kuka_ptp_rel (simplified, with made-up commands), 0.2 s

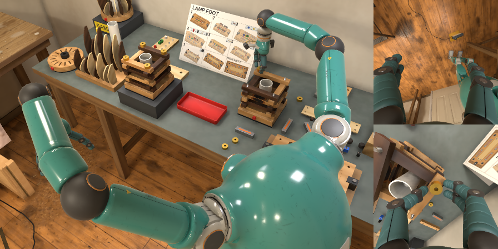R joints 110 72 -103 62 114 -86 36, 557 -435 188, -1 0 -100, 88 -47 -1, 29, tips 0 -24 145, 12 23 147, -12 23 146. L joints -6 137 19 77 136 -95 93, 401 457 358, 0 -1 -100, 0 -100 1, 126, tips 0 75 145, 12 -74 147, -12 -74 147. Torso joints 472. Base. Camera -316 449 1112, 60 -34 -73, -53 -84 -5

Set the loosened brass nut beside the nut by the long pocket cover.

R: PTP_REL {A1 1.99, A2 0.21, A3 -3.00, A4 0.80, A5 1.38, A6 1.38, A7 24.46}
R: GRIP(29.7)
L: PTP_REL {A1 0.46, A2 -0.11, A3 -0.05, A4 0.03, A5 -0.11, A6 -0.19, A7 0.08}
